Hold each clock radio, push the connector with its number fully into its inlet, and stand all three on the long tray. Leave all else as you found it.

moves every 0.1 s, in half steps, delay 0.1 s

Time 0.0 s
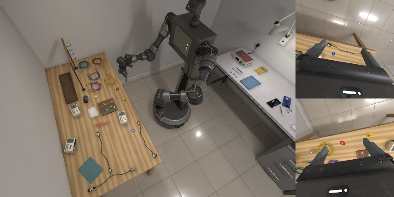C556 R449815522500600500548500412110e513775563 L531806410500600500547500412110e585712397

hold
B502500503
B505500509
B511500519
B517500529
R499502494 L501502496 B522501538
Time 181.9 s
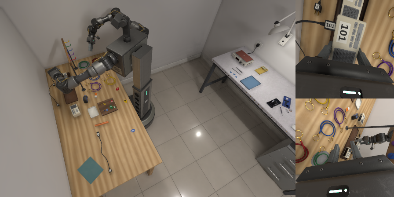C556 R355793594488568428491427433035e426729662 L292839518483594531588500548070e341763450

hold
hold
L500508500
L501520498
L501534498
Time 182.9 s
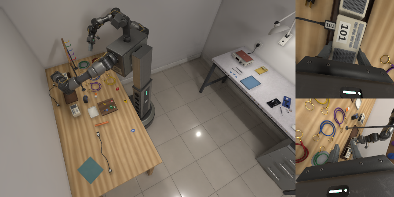C556 R355793594488568428491427433035e426729662 L292854518483594531588500548070e342769452

L502516501
L502508501
hold
hold
hold
L500502500500498500516
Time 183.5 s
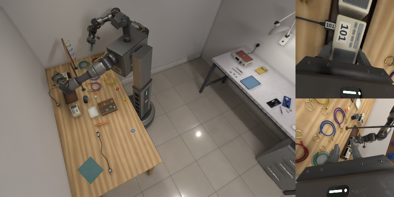C556 R355793594488568428491427433035e426729662 L292857518483594530588501548070e342771453

hold
hold
hold
L500488500
L500470500
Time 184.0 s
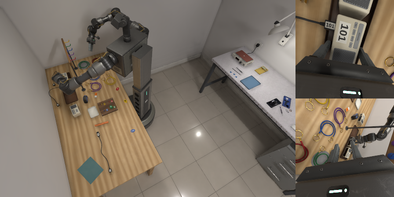C556 R355793594488568428491427433035e426729662 L292857518483594530588500548086e342771453

L500446500
L502424501
L508408488503492495500
L515396467507476490500
L527402441508462484500
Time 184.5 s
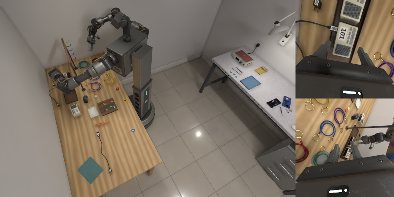C556 R355793594488568428491427433035e426729662 L293839516483594531585498552086e341764449

L537416419509452479500
L544432405510450478500
L547444397513448477500
L547456401512452479500
L541464410511458481500
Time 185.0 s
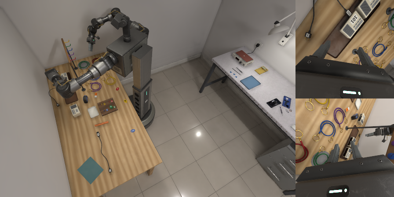C556 R355793594488568428491427433035e426729662 L303820493486593533553479582086e353748429

L535472425508464484500
L527480446506474487500
L516488465503484492500
hold
L502500497
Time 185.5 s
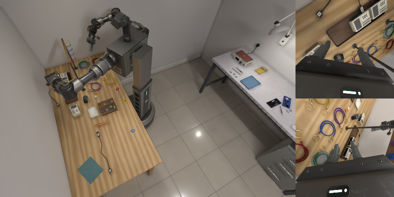C556 R355793594488568428491427433035e426729662 L310814478487593535528470591086e366735418

hold
L500500500
B498500500
B491500500
B482500500
B473500499
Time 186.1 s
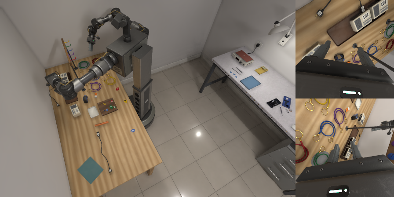C556 R356793593488568428490427433035e427729661 L311814477488593534528470591086e368734417

B463500499
B455500499
B448500499
B443500499
B437500499
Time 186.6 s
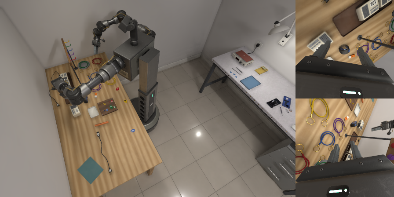C556 R373793581488568428490427433035e445729649 L328814465488593534528470591086e384734405

B434500498
B431500498
B430500498
B430500499
B433500499
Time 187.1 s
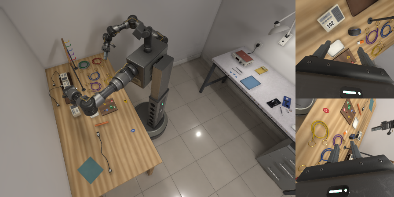C556 R403793561487568428490427433035e474729629 L357814445488593535529470591086e413734384

B436500499
B440500499
B446500499
B454500499
B460500499
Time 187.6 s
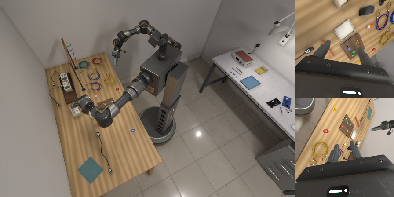C556 R430792541487568428490427433035e502729609 L384814425488593535529470591086e439734365

B469500499
B478500500
B488500500
B496500502
B498500508
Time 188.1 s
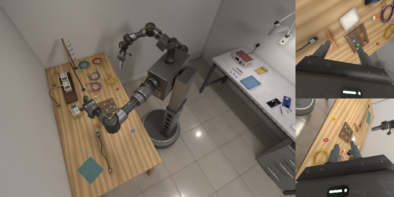C556 R443792532487568428490427432035e514729600 L396814417488593535529470591086e451734356

B497500518
B495500529
R503496492 L504498493 B493500539
L504498493 B491500548
L502500497 B490500556
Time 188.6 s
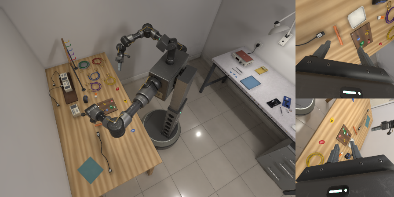C556 R439793522493568427495427432035e506729595 L402814403485593533522470593086e463734347

L501500498 B488499563
B487499568
L504498498500498500500 B486499573
R504498498 B485499577
B485499579
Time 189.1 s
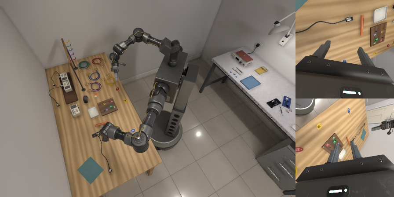C556 R437793489510568427511427433035e484729575 L430814364478593529499470595086e502734324

R500500500 B484499582
B484499581
B484499580
B486499576
B486499573
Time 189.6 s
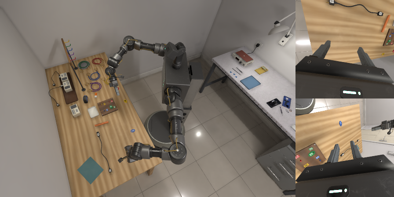C556 R446793447531568434531427439035e465729544 L477814326470593521470470591086e557734310

B487499568
R501500503 L499500502 B488499561
B490499554
B491500545
R498500503 L496498502 B493500535
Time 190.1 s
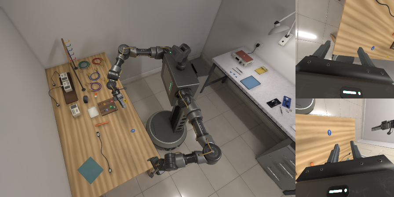C556 R462793417546568444545427449035e457729516 L521814307466593513449470581086e603734311

B495500526
B497500517
R495500504 L496500502500502500500 B499500508
B506500506
L497500501 B516500512
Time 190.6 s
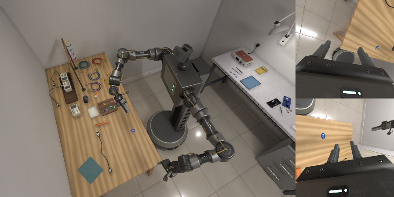C556 R470793408551568448549427453035e456729506 L537814303465593510443470576086e619734314

B527500520
R494504494 L495504497 B538501528
B548501536
B556502542
L499502497 B562502546
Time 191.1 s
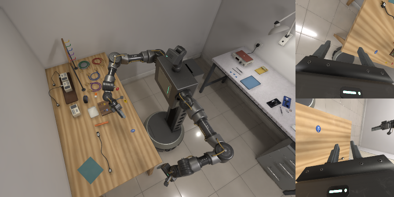C556 R460793393555568452553427457035e438729489 L536814295464593507437470571086e617734311

B564503549
B567503551
R503500499 L503500499 B566503550
B563503545
B558502543
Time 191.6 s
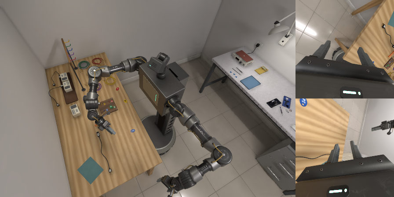C556 R444793358563568463560427467035e406729449 L537814275463593501425470559086e613734306

R502498501 B550502537
B542502532
L502496504 B534501525
B522501515
R499498504 L498498503 B510500507
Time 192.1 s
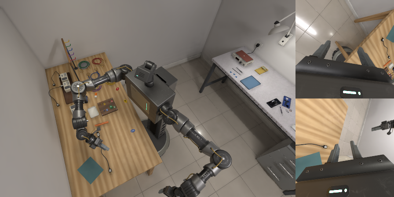C556 R437793330568568472564427476035e386729415 L540814260464593496418470548086e611734302

hold
hold
hold
hold
hold
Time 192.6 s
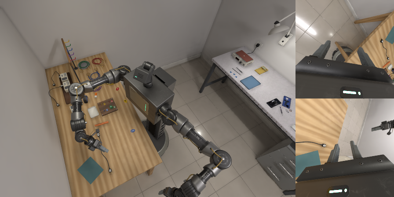C556 R436792328568568473564427477035e385729412 L540814260463593495417470547086e611734301

R483506508492492504540 L485504512503498499460
R467512521481482511540 L469504528506496499460
R447518532472472517540 L454508544506494499460
R433526539466464523540 L436512556508490498469
R417532545459456526537 L422516566511488498500
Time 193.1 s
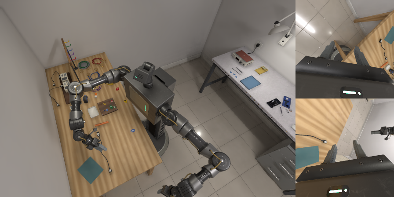C556 R430795332566570472571430494058e382727416 L534815264464593497416469544054e609737299

R406536550454448529500e481476540 L415520573514488497500
R401538554452444533500 L412520578515488496500
R401536554453444534500 L410518577513488494500
R401536554455444532500e479504539 L409520579512486496500
R404534554457444532500e476520539 L409520579514486497500e407542460
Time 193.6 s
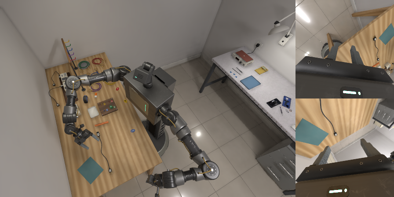C556 R405805345559576471575462554095e377722426 L512820284467594504410468530038e594751289

R408536554460444531500e480522537 L409520579515486496500e398524461
R415534552463446531500e483518532 L410518577513486494500e388506462
R423532554466448530500e485518533 L412518578513488494500e382494467
R425530558466448530500e484518535 L412518578513488494500e378500474
R427530562468446529500e486516536 L411518580513486494500e375506486
